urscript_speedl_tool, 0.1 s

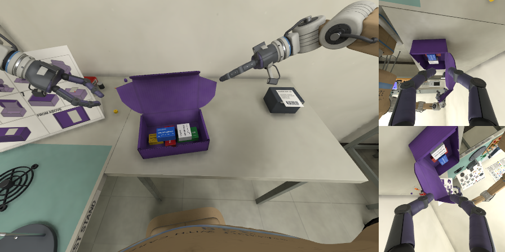R 111 240 394, -88 47 -11, -18 -52 -83, 33, tips 0 -25 146, 0 25 147. L -293 281 343, 70 71 11, -15 0 99, 23, tips 0 20 146, 0 -20 146. Base. Head -9 50. Camera 1272, 0 77 63, 100 0 0

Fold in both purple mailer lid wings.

speedl(in_tool([0.061, -0.050, -0.020, 0.15, 0.38, -0.85]), a=5) # right
rq_move(188) # right
set_thumb([0.000, 0.000, 0.000]) # right
set_index([0.000, 0.000, 0.000]) # right
speedl(in_tool([0.000, 0.000, 0.000, 0.00, 0.00, 0.00]), a=5) # left
rq_move(207) # left
set_thumb([0.000, 0.000, 0.000]) # left
set_index([0.000, 0.000, 0.000]) # left
set_base([0.000, 0.000, 0.00])
set_head([0.00, 0.00])
